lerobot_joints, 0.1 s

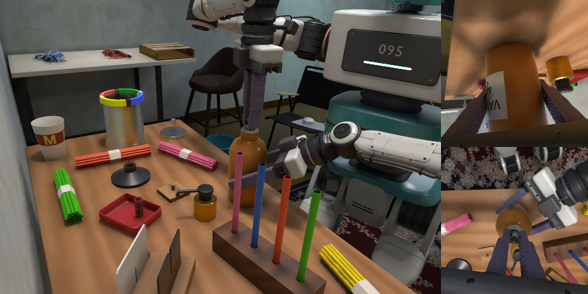R joints 107 48 -87 117 -72 99 -84, 379 -183 207, 0 1 -100, 42 91 1, 17. L joints 74 15 -103 112 -159 37 -121, 384 -196 65, 30 -79 -53, 93 36 0, 86. Torso joints 322. Base. Camera 922 221 463, -67 -61 -43, -69 73 3
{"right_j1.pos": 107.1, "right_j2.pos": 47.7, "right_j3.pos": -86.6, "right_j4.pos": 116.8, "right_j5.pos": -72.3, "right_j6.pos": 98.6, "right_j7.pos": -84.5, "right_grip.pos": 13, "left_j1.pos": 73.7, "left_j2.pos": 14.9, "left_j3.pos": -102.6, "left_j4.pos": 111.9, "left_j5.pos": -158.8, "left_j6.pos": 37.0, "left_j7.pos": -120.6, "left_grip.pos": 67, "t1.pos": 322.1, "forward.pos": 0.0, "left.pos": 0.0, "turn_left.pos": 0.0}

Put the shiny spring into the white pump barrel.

{"right_j1.pos": 106.8, "right_j2.pos": 47.8, "right_j3.pos": -86.8, "right_j4.pos": 117.0, "right_j5.pos": -72.7, "right_j6.pos": 98.3, "right_j7.pos": -84.4, "right_grip.pos": 10, "left_j1.pos": 73.7, "left_j2.pos": 14.9, "left_j3.pos": -102.6, "left_j4.pos": 112.0, "left_j5.pos": -158.9, "left_j6.pos": 37.1, "left_j7.pos": -120.5, "left_grip.pos": 60, "t1.pos": 322.1, "forward.pos": -0.1, "left.pos": 0.0, "turn_left.pos": 0.0}
